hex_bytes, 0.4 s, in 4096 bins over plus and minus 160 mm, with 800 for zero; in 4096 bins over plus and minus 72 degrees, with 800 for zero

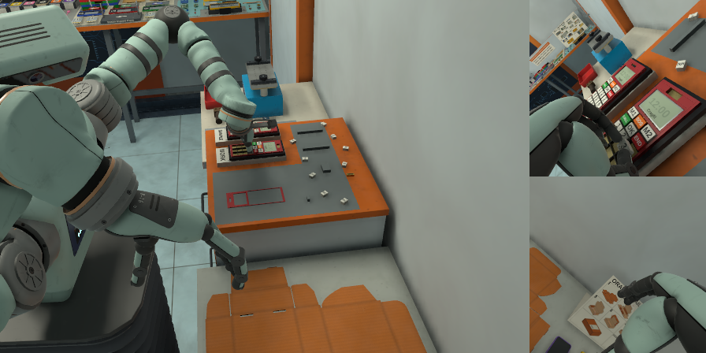R -91 358 317, 0 100 0, 100 0 3, 81, tips 13 -10 103, 18 89 104, 3 90 105. L -70 709 1069, 9 100 2, 14 0 -99, 5, tips 15 -26 91, 15 -50 92, 6 -36 58. Base. Camera 1666, -2 60 80, 100 4 0

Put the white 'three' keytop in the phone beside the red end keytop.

80080080080080080000080080080080080080080080080080D7FA8218037FF7E4FCD800800800800800800800800800800800800
